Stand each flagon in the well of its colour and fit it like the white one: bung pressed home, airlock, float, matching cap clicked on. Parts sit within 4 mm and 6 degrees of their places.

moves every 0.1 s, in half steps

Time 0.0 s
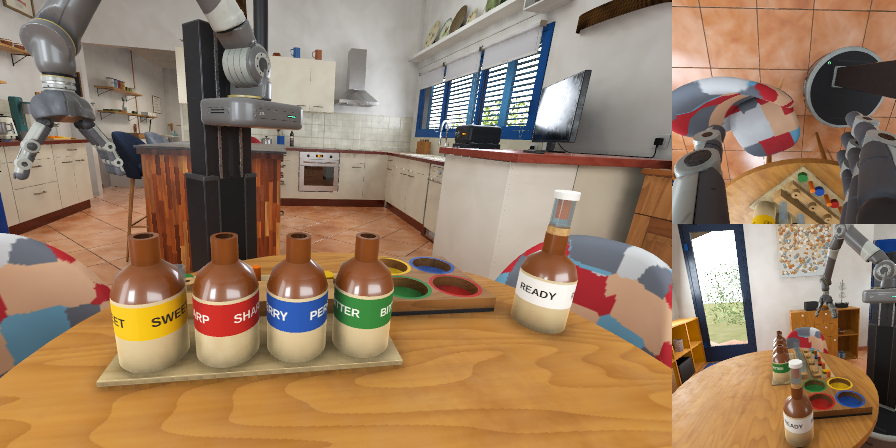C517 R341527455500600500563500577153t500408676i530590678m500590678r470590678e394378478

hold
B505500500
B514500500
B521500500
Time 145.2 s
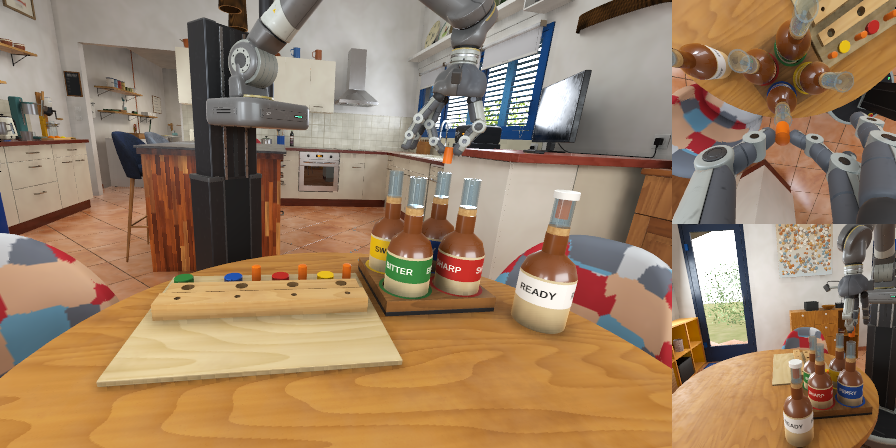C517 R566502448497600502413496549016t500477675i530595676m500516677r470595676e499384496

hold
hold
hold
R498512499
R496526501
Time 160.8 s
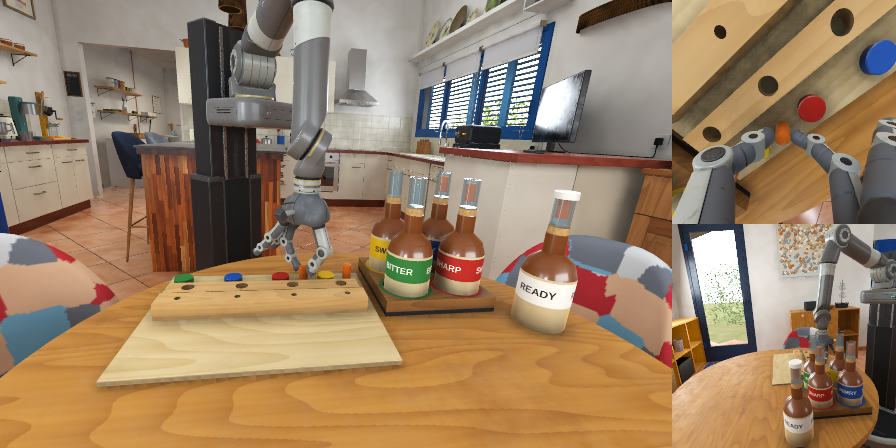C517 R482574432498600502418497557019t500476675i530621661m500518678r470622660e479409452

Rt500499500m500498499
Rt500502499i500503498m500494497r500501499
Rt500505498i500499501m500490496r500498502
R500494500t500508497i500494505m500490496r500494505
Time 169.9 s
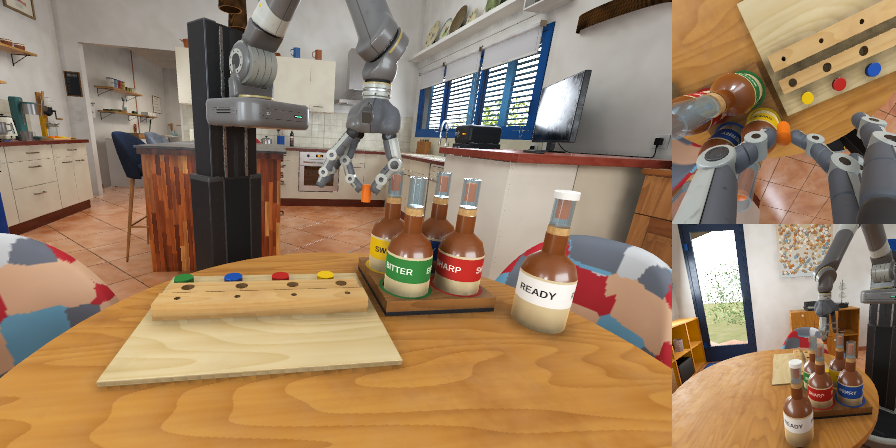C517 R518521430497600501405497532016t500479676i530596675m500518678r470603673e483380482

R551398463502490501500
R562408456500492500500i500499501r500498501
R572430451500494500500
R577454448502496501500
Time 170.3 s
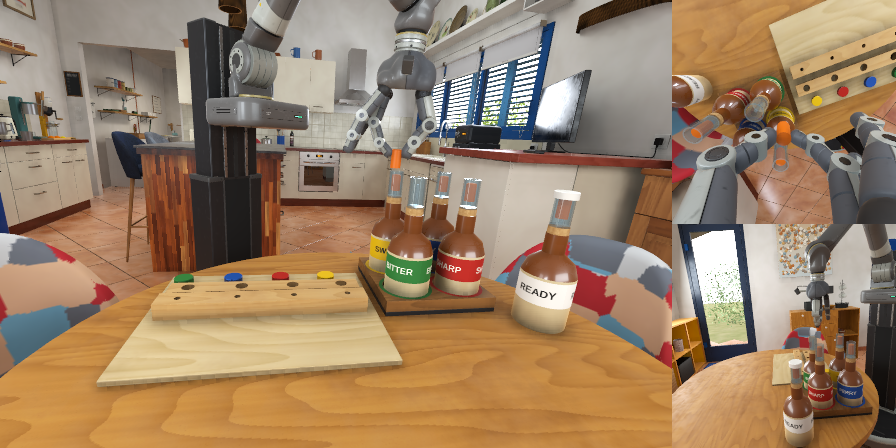C517 R532503420497600501404497526016t500479676i530595676m500518678r470602674e483378485

R567482454502496501500
R548500467r500498501
R524502484
R507500496
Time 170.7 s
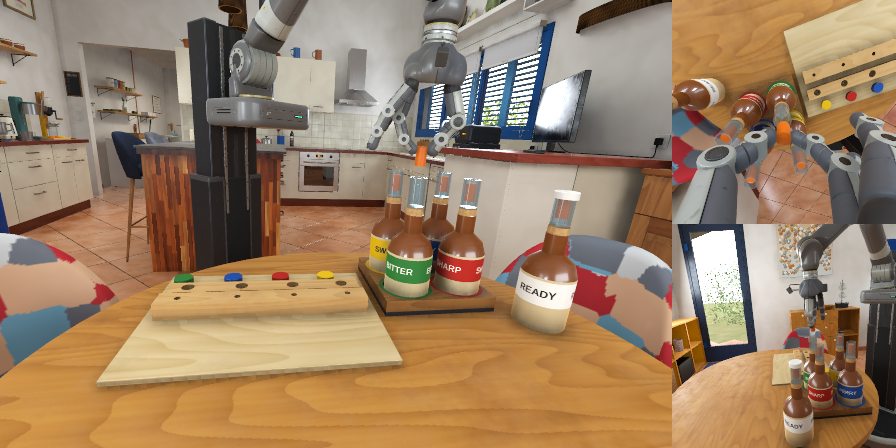C517 R540502414496600502403496525016t500479676i530594676m500518678r470600674e489385481

R500500500
R500500500498500499500
R500500500
hold
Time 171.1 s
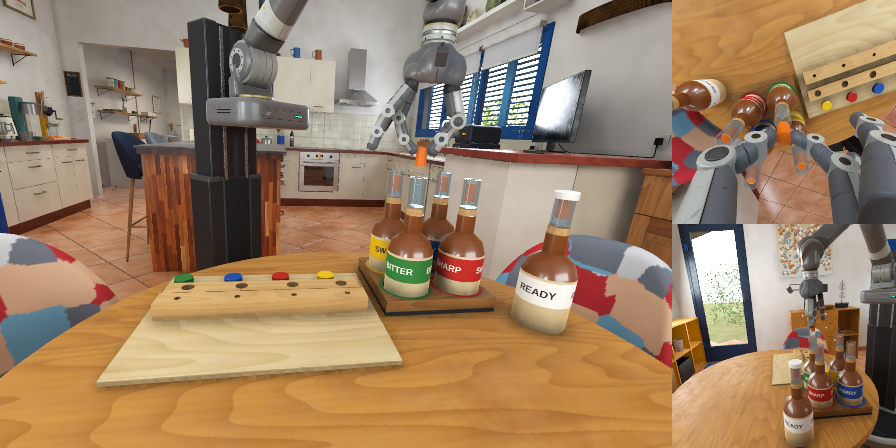C517 R540502414497600501403497525016t500479676i530594676m500518678r470600674e489385481

hold
hold
R500514500
R498528499
R498534499
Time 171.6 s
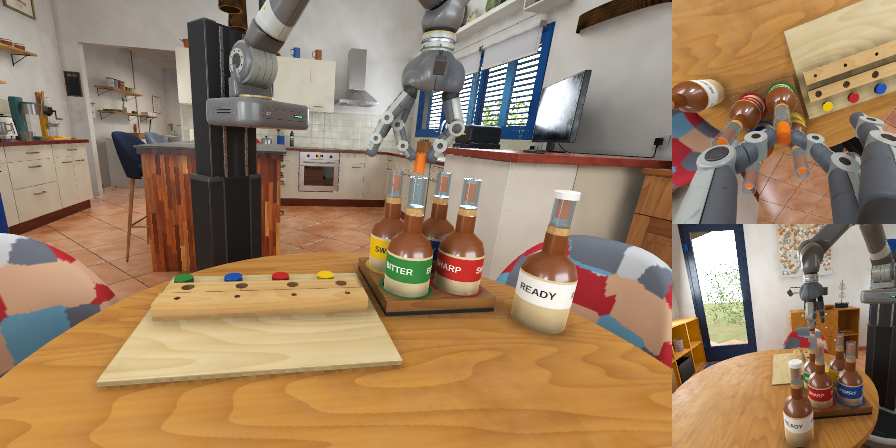C517 R540506414497600501403496525016t500479676i530594676m500518678r470600674e490386480

R501532498
R500526500
R500520500
R498512501
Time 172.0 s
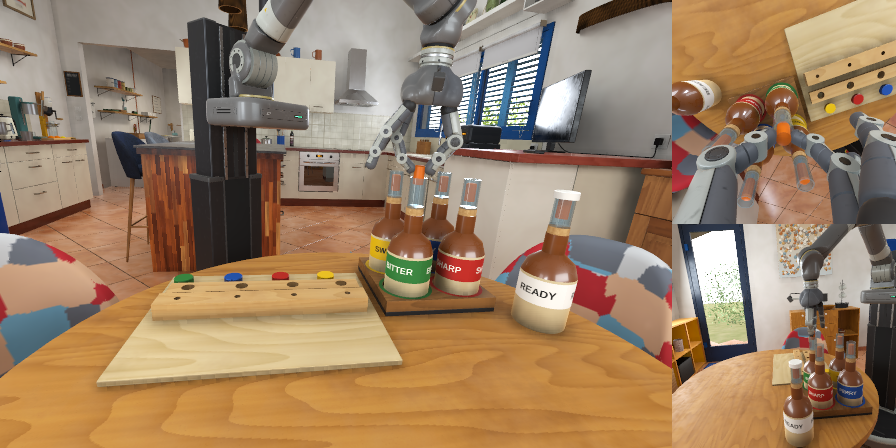C517 R540512414497600501403496525016t500479676i530594676m500518678r470600674e491389479

R498506501
hold
hold
R500500500500498500500t500506498m500491497r500499500
R500502500500496500500t500502499m500497499
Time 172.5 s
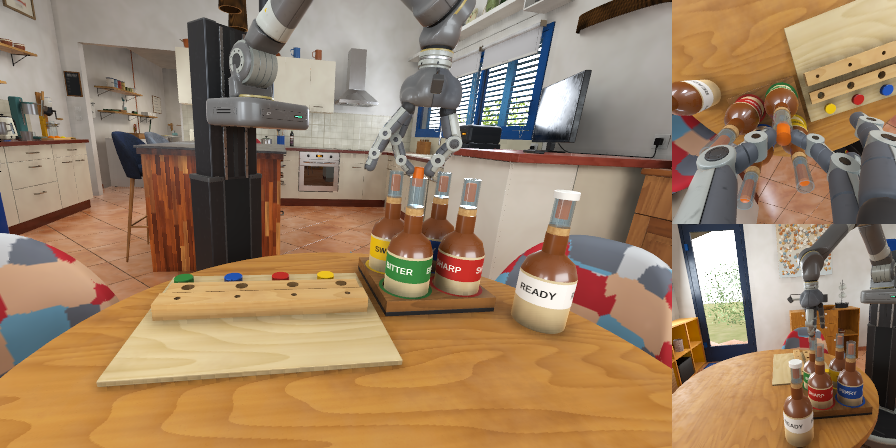C517 R540512414497600501403497524016t500479676i530594676m500518678r470599675e491389478

Rt500499500m500501500r500501500
Rt500498500m500502500r500501500
Rt500497500m500503500
R498494501t500496500m500504500
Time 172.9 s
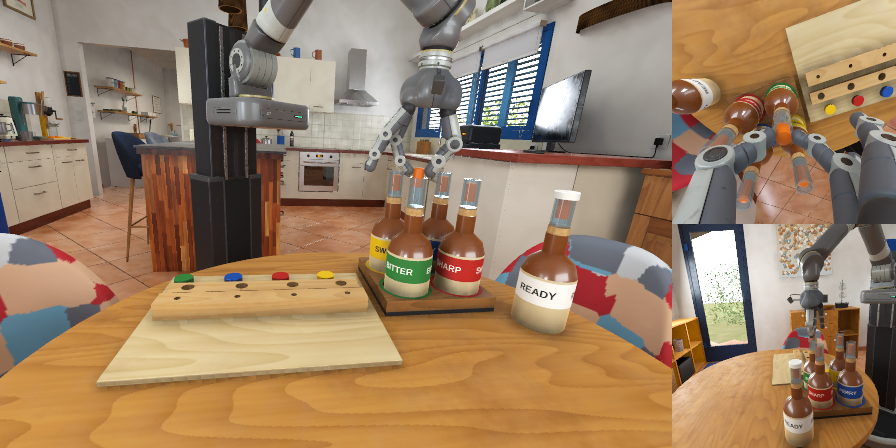C517 R540512414497600501403497523020t500477676i530594676m500520678r470600674e491389478

R493474502t500488500i500515492m500512500r500512493
R483456501t500481500i500517491m500519500r500514491e475472507
R449462503500498500500i500517490m500517500r500512492
R410480506t500489500i500516489r500509493
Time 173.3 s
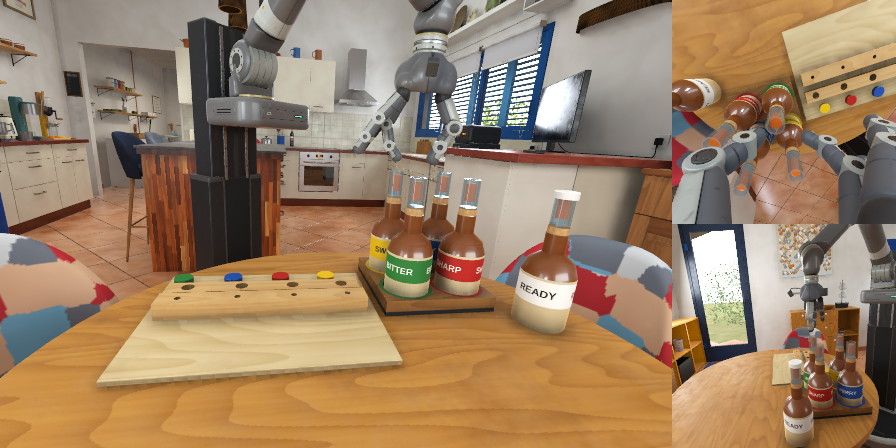C517 R535505414497600500403497523053t500461676i530610668m500537679r470612667e486383480

R393510509501498498500i500513490r500510492
R389534508501496498500i500509492r500510492
R389550508502496501500i500505496
R391556506500496500500
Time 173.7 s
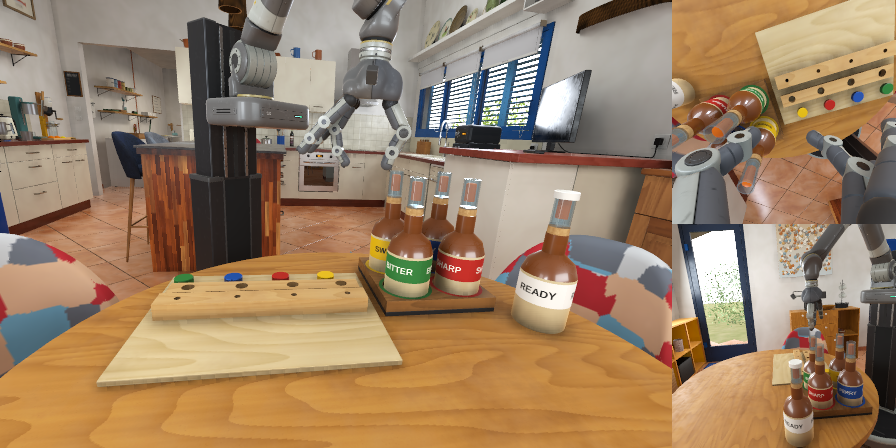C517 R510511416498600501402498520061t500457676i530623658m500541678r470623658e476376480

R393560509500496500500
R393560509500496500500
R395562507500496500500e461510465
R395564507500496500500e457514457
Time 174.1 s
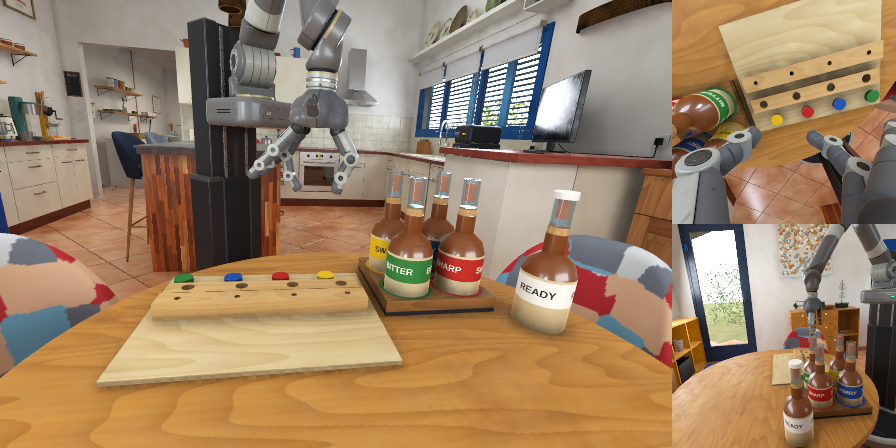C517 R486525418499600500401499517061t500457676i530625657m500541678r470624658e467377473

R395564509500496500500e455518455
R397562508500496500500e451522454
R397562508500496500500
R395564507498496499500
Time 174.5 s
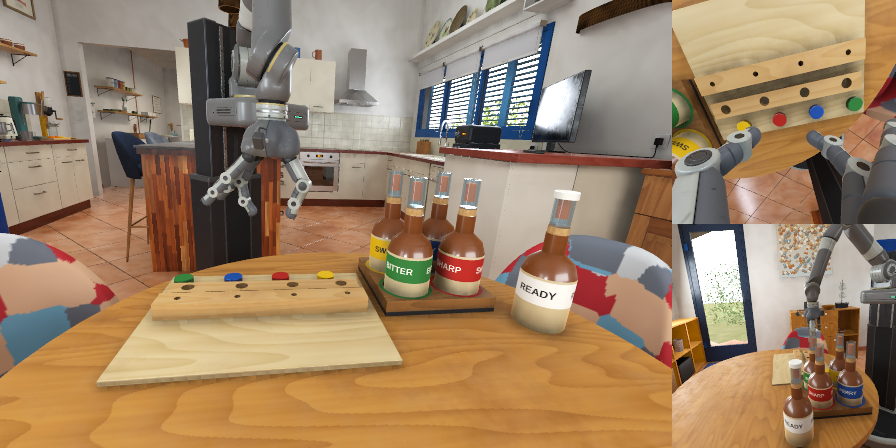C517 R463540420499600501401499513061t500457676i530625657m500541678r470624658e456382463

R395564507498496499500
R395562509500496500500
R395562509500496500500
R395564507498496499500
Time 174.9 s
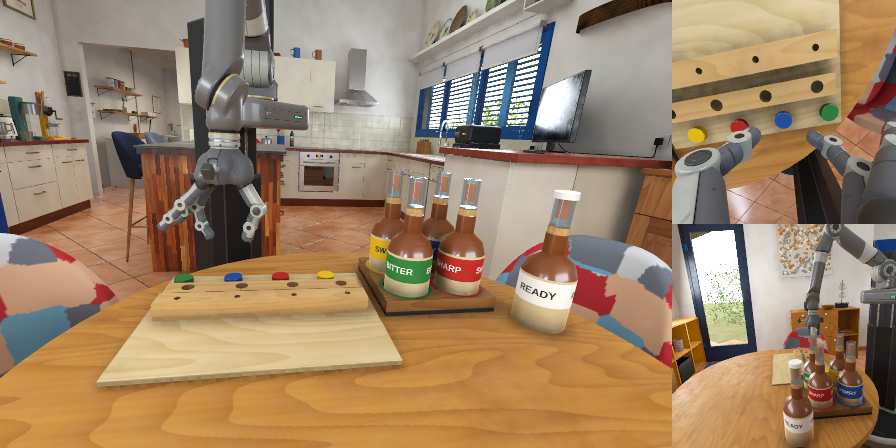C517 R439554422500600501400500510061t500457676i530625657m500541678r470624658e440391452

R401560507
R408556507500498500500
R427544507
R451530504
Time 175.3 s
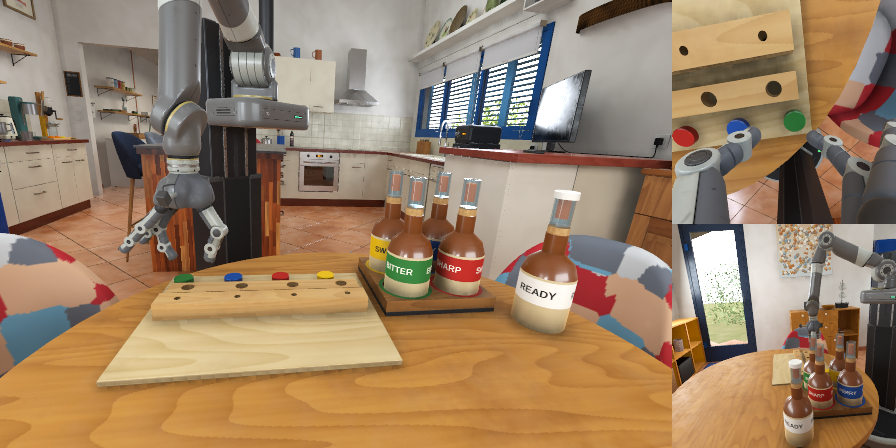C517 R419567423500600500400500508061t500457676i530625657m500541678r470624658e422401445

R476514503
R494502500
R500500500
hold
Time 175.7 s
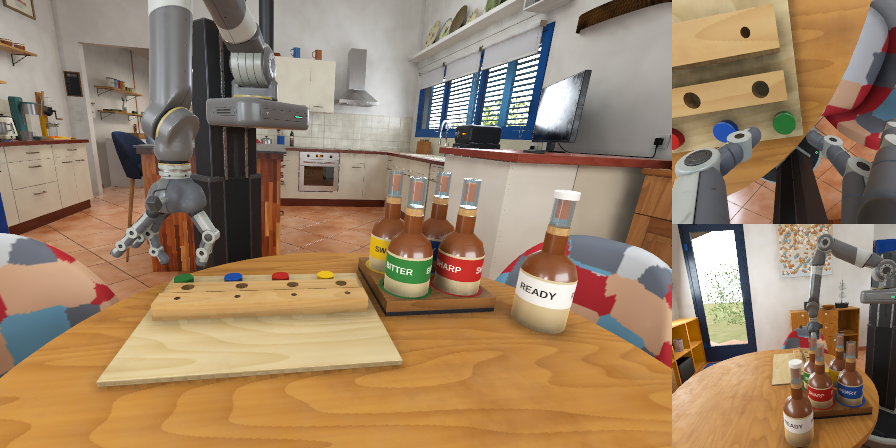C517 R416569423500600500400500508061t500457676i530625657m500541678r470624658e420403445

hold
hold
hold
R500522500t500505500m500494500
R500542500
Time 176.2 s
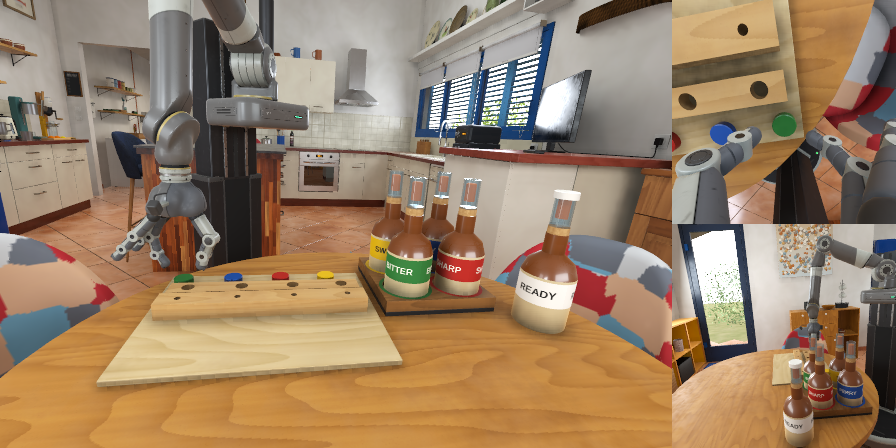C517 R416572423500600500400500508057t500458676i530625657m500539679r470624658e420405444

R500544500t500505500m500494500
R500534500t500505500m500494500
R499520502t500505500m500494500
R499510502t500506500m500494500
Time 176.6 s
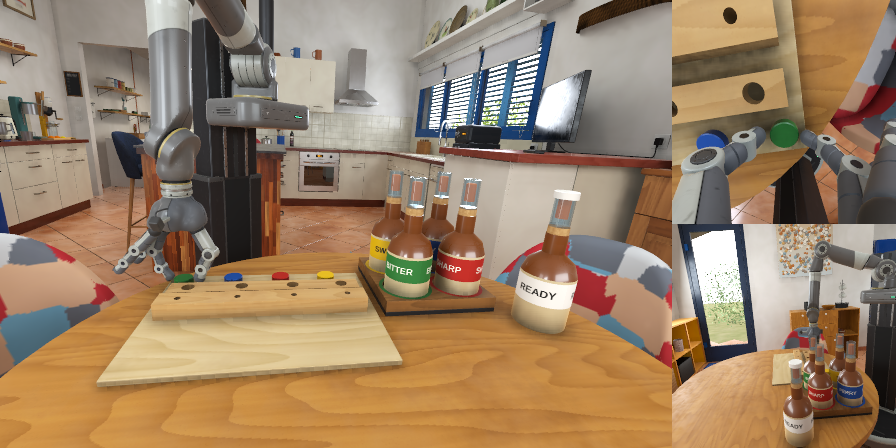C517 R416578423500600500400500508045t500464676i530625657m500532679r470624658e419412440

R500506500t500506500m500494500
Rt500506500m500494500
Rt500506500m500494500
R500500500t500502499m500496499
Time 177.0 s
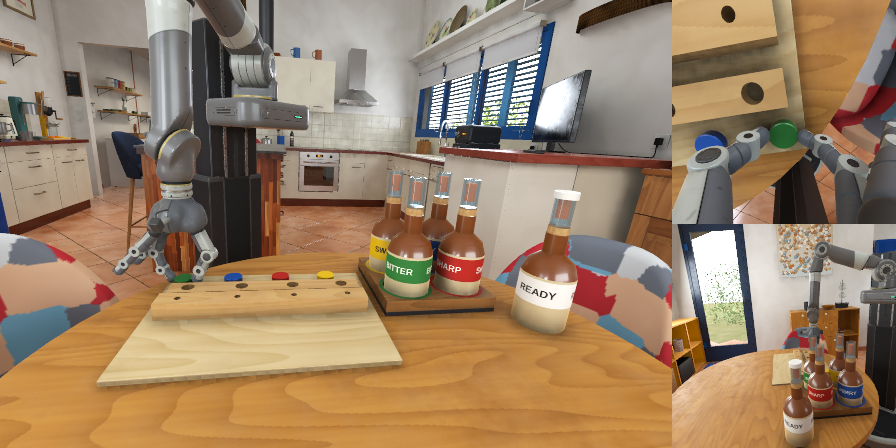C517 R416579423500600500400500508037t500469676i530625657m500529679r470624658e419412440

Rt500504498i500498502m500492497r500498501
R502498499t500507498i500493506m500487496r500494505
R513478500t500508498i500492506r500493506
R528456498t500509498i500492507r500492506
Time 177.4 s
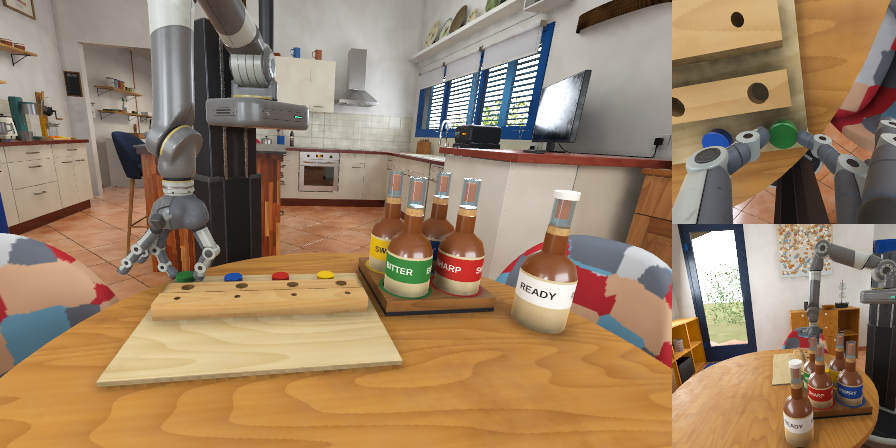C517 R417577423500600500400500508035t500468676i530619662m500527678r470620661e420411441

R556440496i500492506m500488497r500492506
R581432494i500492506r500492506
R596430494i500492505m500488496r500492505
R600430493i500492505r500492505e575444536
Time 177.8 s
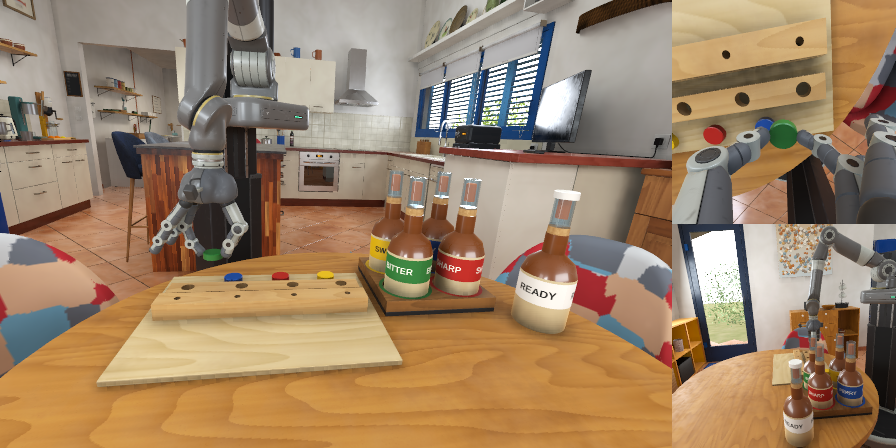C517 R436560422500600500400500508035t500469676i530608670m500527678r470608670e435398447

R603432492i500493504r500493504e571448541
R603434492i500493504r500493504e572452545
R603434492e569456548
R603434492i500496502r500495502e564460549
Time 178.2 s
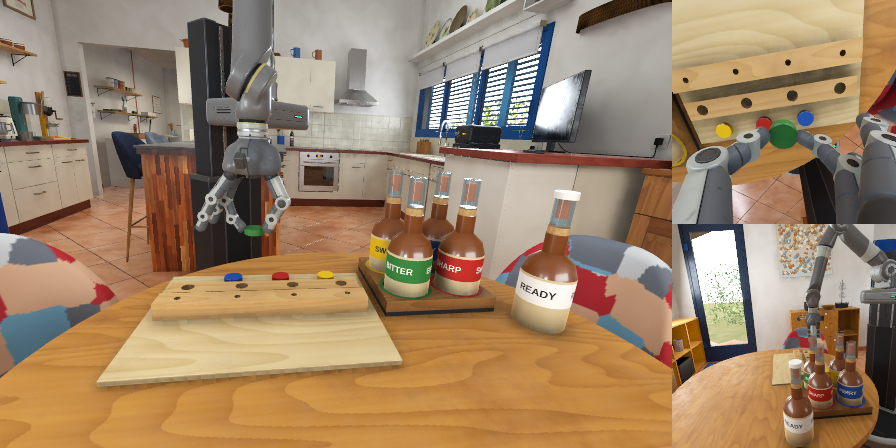C517 R459545420500600500400500508035t500469676i530601674m500527678r470601674e451386457

R602434494e557466551
R603434492i500497501r500497501e551470551
R603434492i500497501r500496502e546474548
R601434491
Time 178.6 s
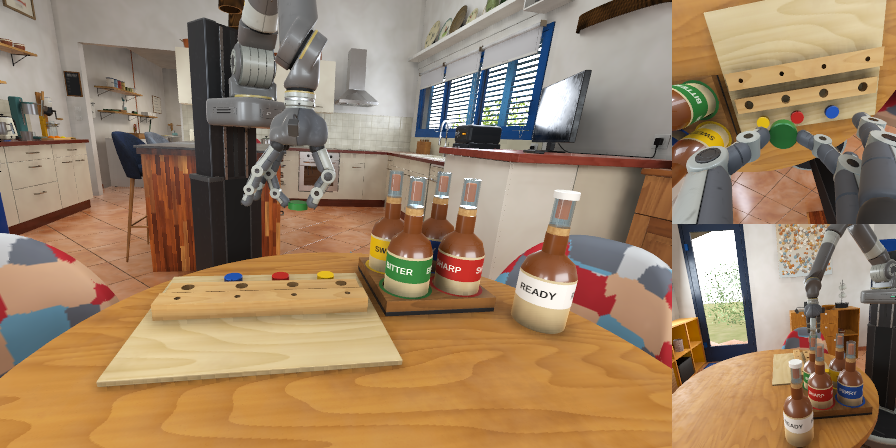C517 R482530418500600500400500508035t500469676i530597675m500527678r470596676e464379469

R601434491i500497501
R603434492
R603436492
R605438493
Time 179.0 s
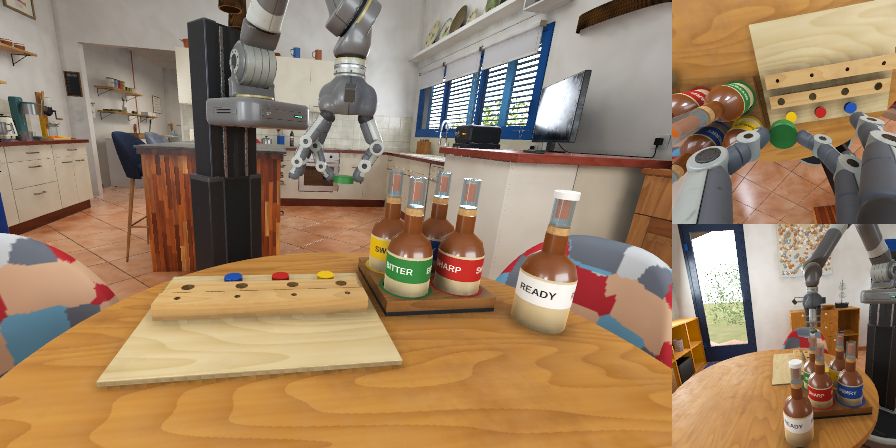C517 R505515417500600500400500508035t500469676i530594676m500527678r470594677e472376477

R607442491
R609448492
R609460492
R603472492
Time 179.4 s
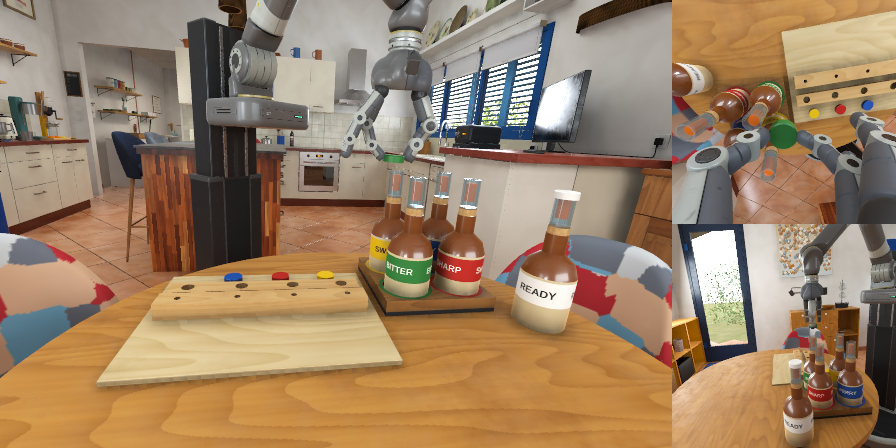C517 R530505415499600500400499508035t500469676i530594676m500527678r470594677e481379481

R584488492e530528490
R558500495
R528502496
hold
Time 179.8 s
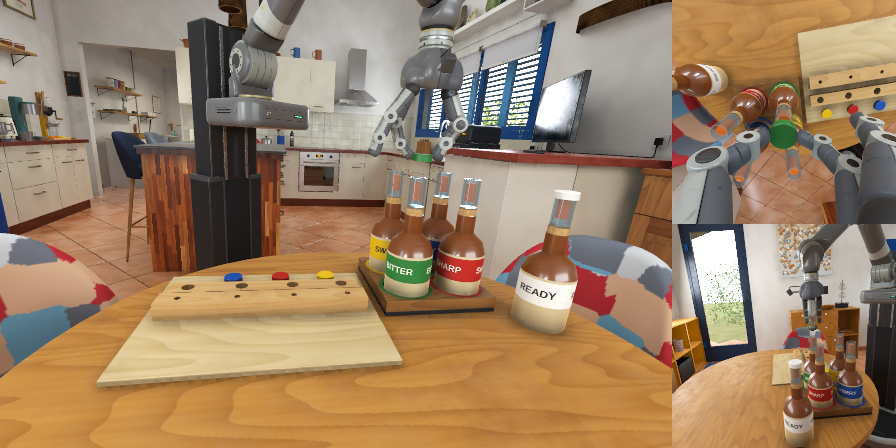C517 R541504414499600500400499508035t500469676i530594676m500527678r470594677e487384479

hold
hold
R500500500
hold
hold
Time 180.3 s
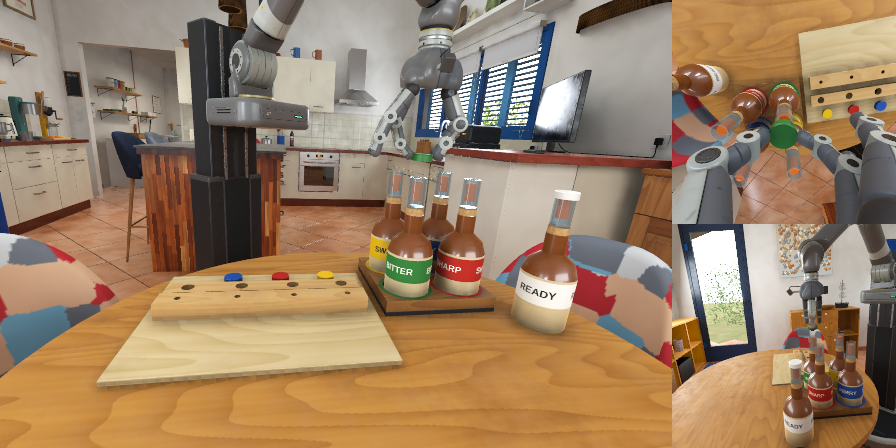C517 R541504414500600500400500508035t500469676i530594676m500527678r470594677e486384479

hold
R498516499499500496500
R496532501500500494500
R496534501499500496500
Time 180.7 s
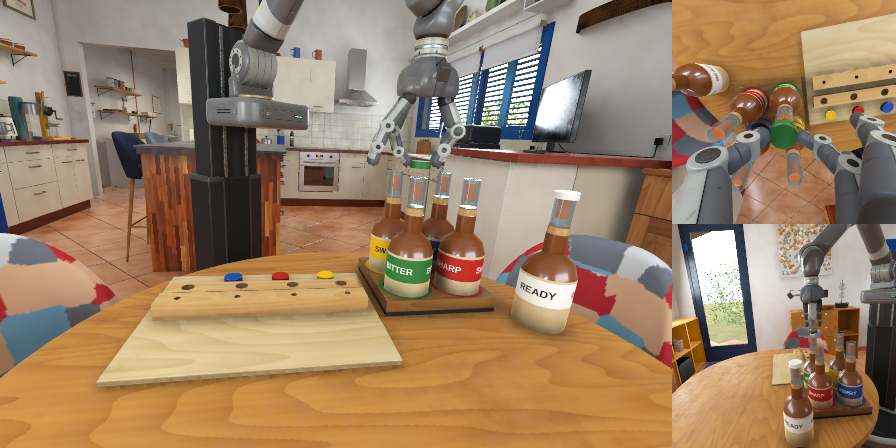C517 R540509414503600500400503508035t500469676i530594676m500527678r470594677e486385478

R498526499
R500518500
R498512499
R498508499
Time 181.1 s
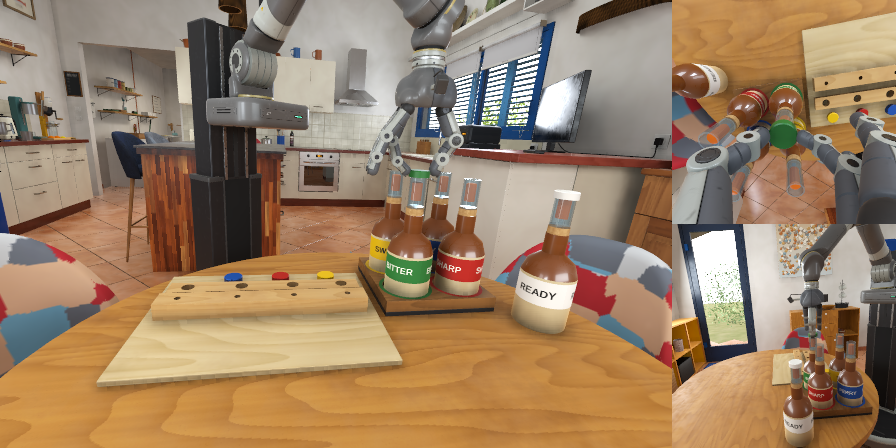C517 R540512414503600500400503508035t500469676i530594676m500527678r470594677e487386477

R500506500
R500506500
R500506500
R500506500
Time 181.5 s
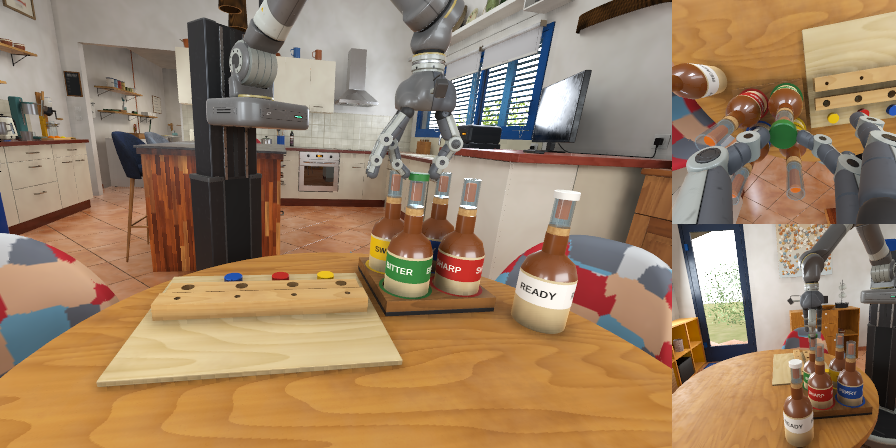C517 R540514414503600500400503508035t500469676i530594676m500527678r470594677e487387476

R500504500
R500502500
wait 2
Rt500504499m500494499
Rt500501500m500499500
Rt500498500m500501500
Rt500497500m500503500
Rt500496500m500504500
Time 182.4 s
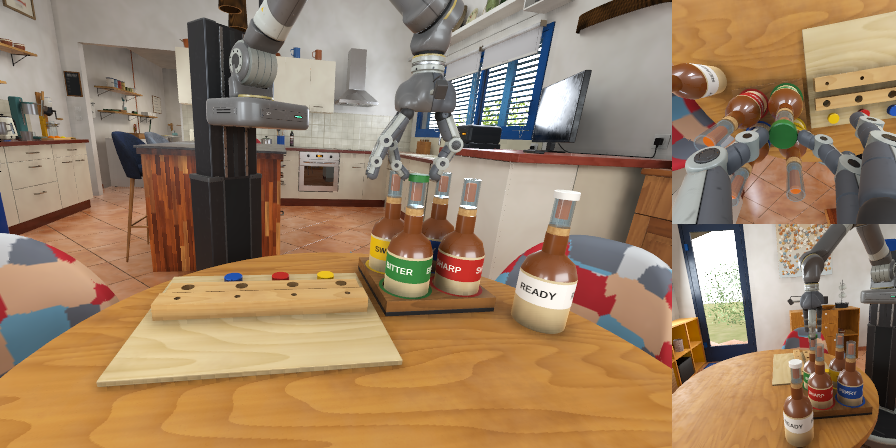C517 R540514414503600499400503508039t500467676i530594676m500529678r470594677e487387476

Rt500494500i500509496m500507500r500509496
Rt500496500i500517491r500517491
Ri500517490r500523486
Ri500516489m500501500r500519487
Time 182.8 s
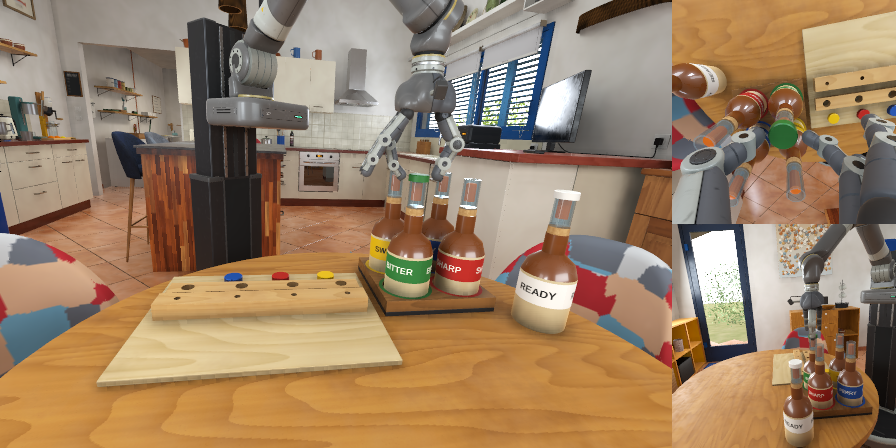C517 R540514414503600500400503508050t500462676i530609669m500535678r470610668e487387476

Ri500514489
Ri500511492r500506494
Ri500507495r500504496
Ri500503497r500504496
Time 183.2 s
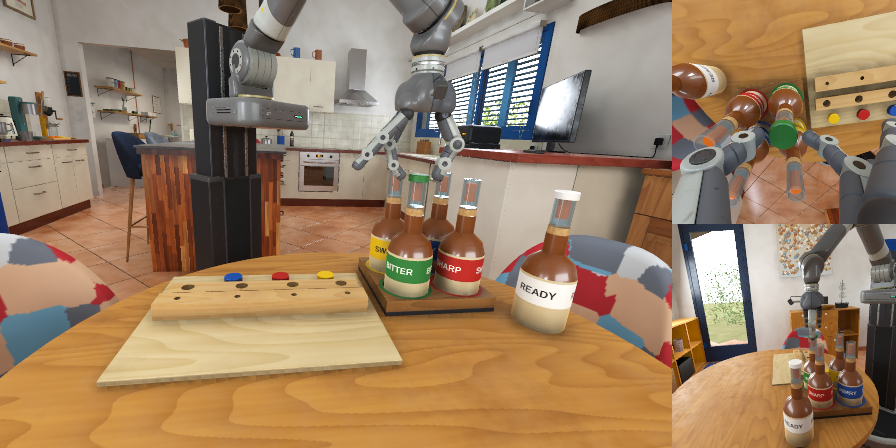C517 R540514414503600500400503508050t500462676i530624658m500535678r470620661e487387476

Rr500503497
Ri500501499
R500492500t500506500i500503497m500495500r500505495
R500480500
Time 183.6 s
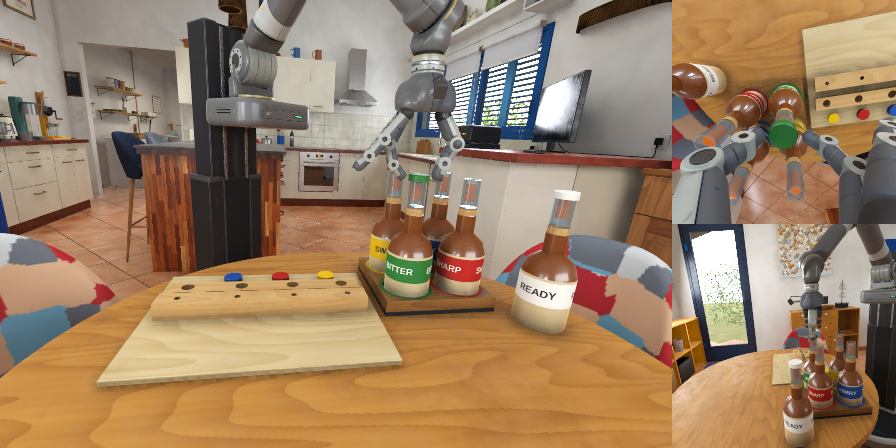C517 R540514414503600500400503508049t500463676i530621660m500535678r470618662e487387476

R498474501501500498500t500506500m500495500
R498480501t500506500m500495500
R498490501t500506500m500495500r500506495
R498496499t500506500m500495500
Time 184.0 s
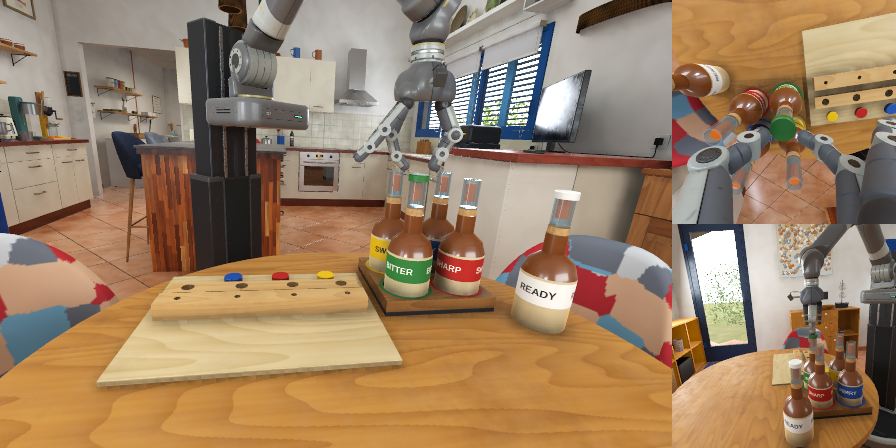C517 R540510414504600500400504508035t500470676i530620661m500528678r470620661e486385478

R498498499t500506500m500495500
Rt500506500m500495500
Rt500506500m500495500
Rt500506500m500495500
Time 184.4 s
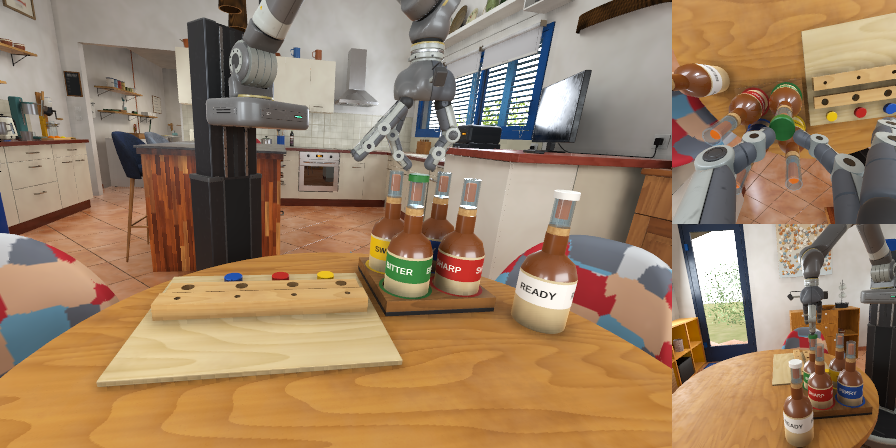C517 R539509414504600500400504508022t500477676i530620661m500522678r470625657e485384478

Rt500506500m500495500
Rt500506500m500495500
R500502500t500506500m500495500
Rt500506500m500495500
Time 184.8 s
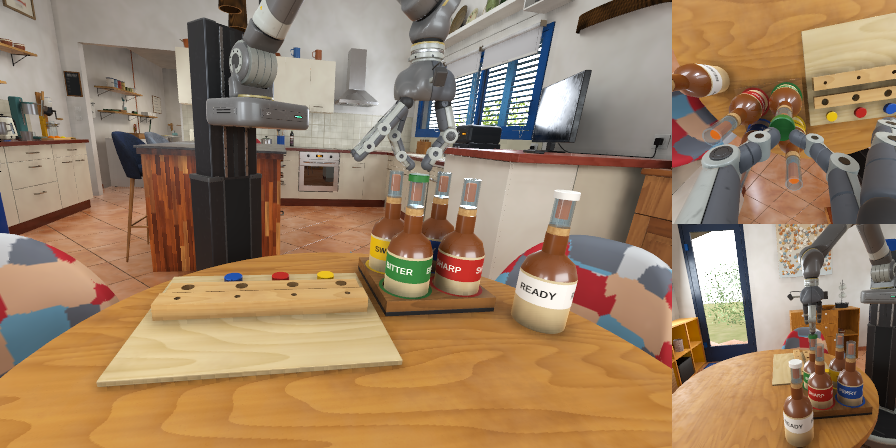C517 R539509414504600500400504508010t500484676i530620661m500516678r470625657e486384478

R500502500t500506500m500494500
Rt500506500m500494500
R500502500m500494500
R500502500t500503499m500496498
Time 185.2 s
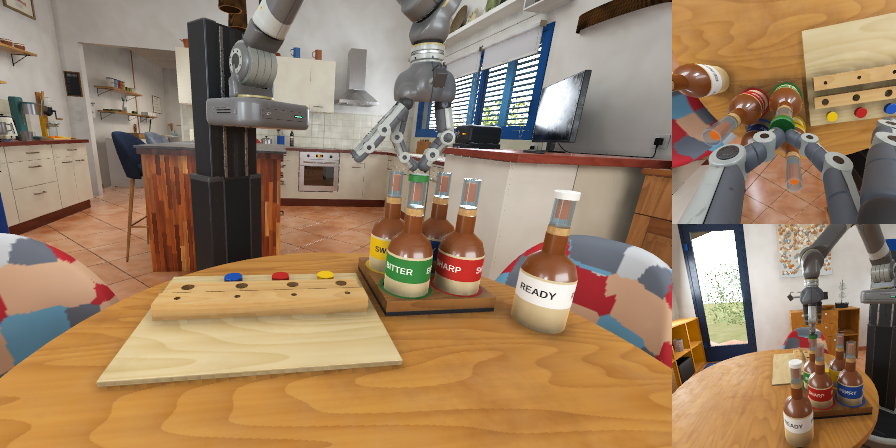C517 R539510414504600500400504508000t500490676i530620661m500511679r470625657e486385478

R500504500t500512495i500502498m500482492r500497502
R500504500t500508497i500493506m500489495r500490508
R500506500t500504498i500493506m500495498r500493506
R498506499t500503499i500497502r500492506
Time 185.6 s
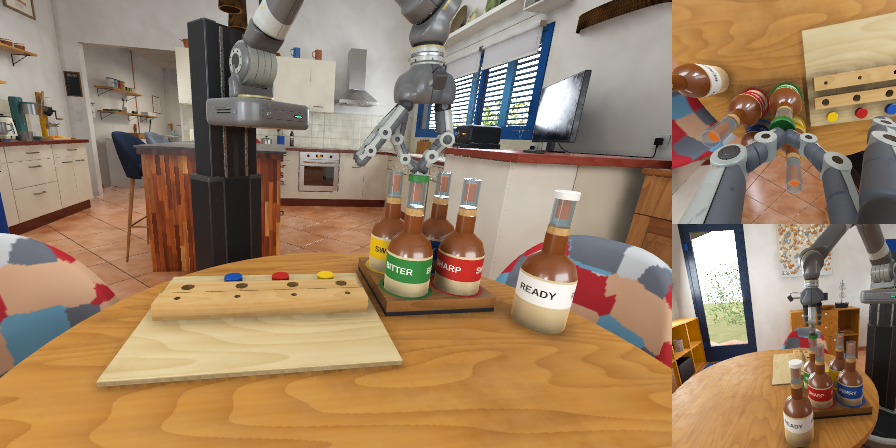C517 R540511414504600500400504508000t500491676i530614666m500509678r470618663e486385477

R498508501i500501499m500496498r500493505
R498512501t500512494m500481491r500497502
R498516501t500522488i500498501m500467481r500495503
R498522501t500527484i500494504m500459474r500493504
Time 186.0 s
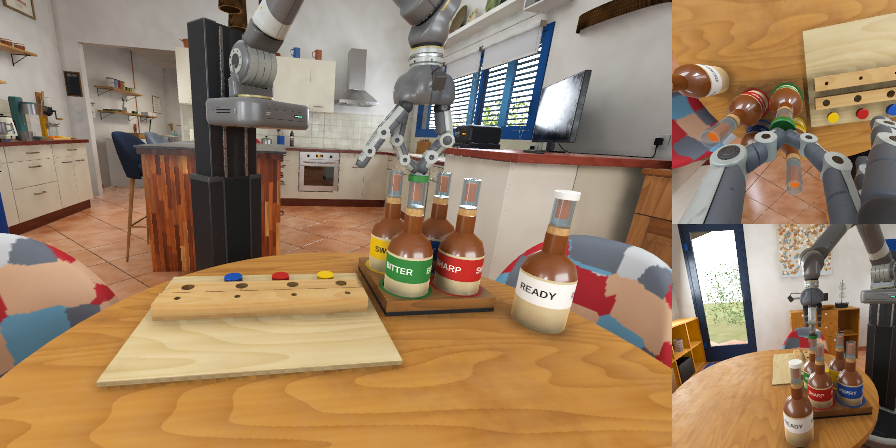C517 R540511414505600499400505508000t500492675i530614666m500509677r470612667e486385477

R496528501i500492505r500492505
R496532501i500492505r500492505
R496534501502500501500i500492505r500492505
Ri500493504r500493504
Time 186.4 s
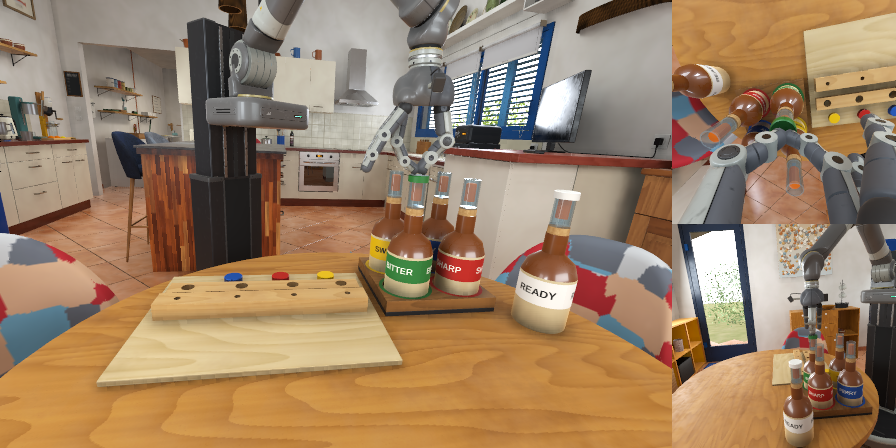C517 R540512414506600499400506508000t500492675i530605672m500509677r470602673e486385477

Ri500495503
Ri500497502
Ri500497501
R495520503t500521489i500501499m500466480r500502499
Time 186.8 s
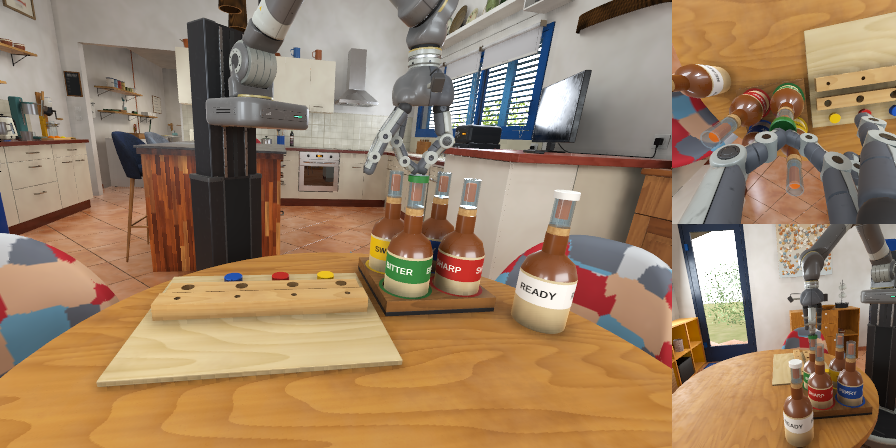C517 R540512414506600499401506508000t500492674i530599675m500508677r470598675e486385476

R495496503t500499497i500512493m500491493r500512493
R478474504t500473502i500520487m500522501r500521487
R448454507t500468501i500520486m500533501
R414460513499500502500t500470502r500513490
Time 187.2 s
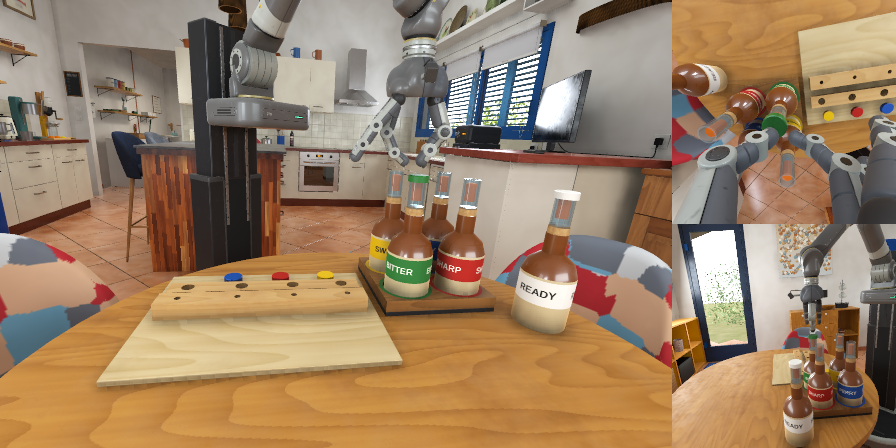C517 R534506415505600500400505508026t500474676i530616664m500524677r470616665e481380479

R393484515t500482500i500509493r500507494
R385510513r500505496e443464508
R387530513501500502500e451478497
R393548515r500505496
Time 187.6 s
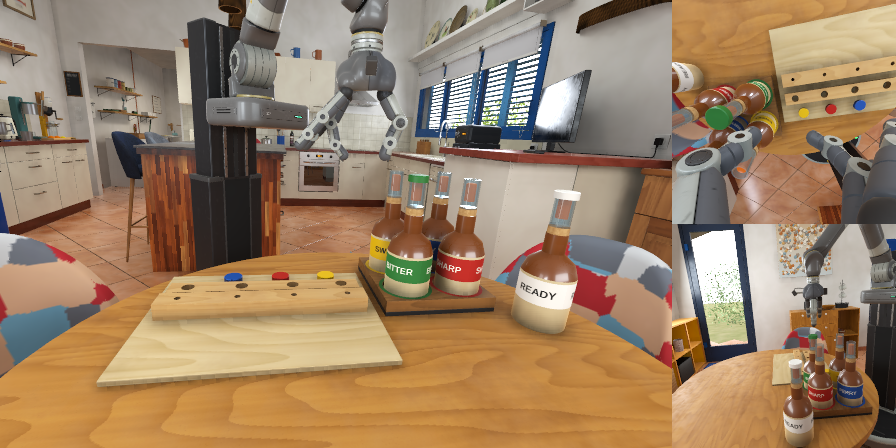C517 R509507418504600499400504508061t500457676i530624657m500541678r470622660e469372482

R399562515501500502500
R404570512
R409578512
R413582511499500502500r500502498
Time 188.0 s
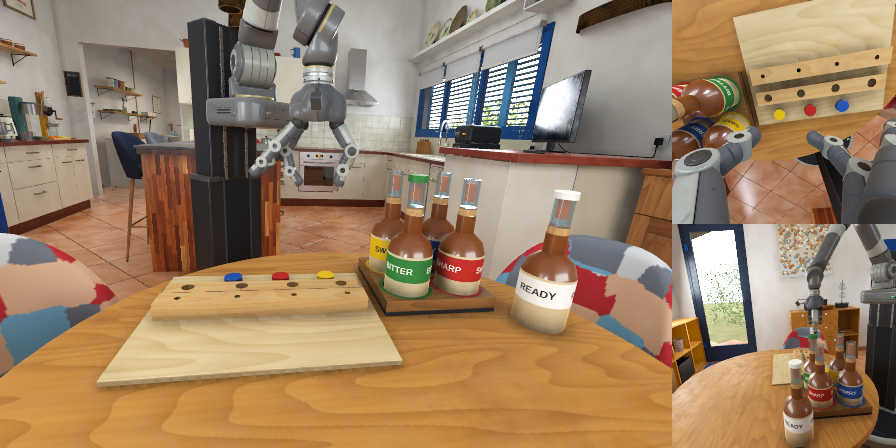C517 R487523421503600500400503508062t500457676i530624657m500541678r470623659e464374475

R415584511499500504500
R417586512
R417586512r500503497
R415586511501500502500
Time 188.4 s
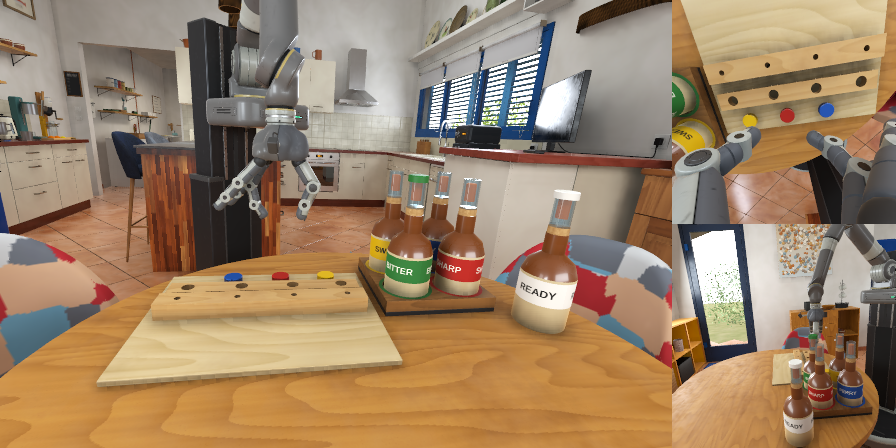C517 R468542424502600500400502508062t500457676i530624657m500541678r470623659e458383463

R415584510
R419582511
R421580511
R434568509498502501500
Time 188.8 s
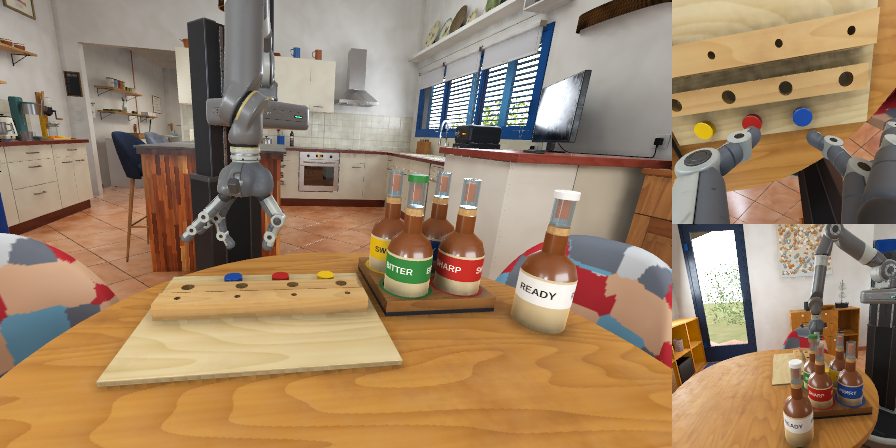C517 R450561426501600501400501507062t500457676i530624657m500541678r470622659e447396449

R452550506
R472528504
R489510503
hold
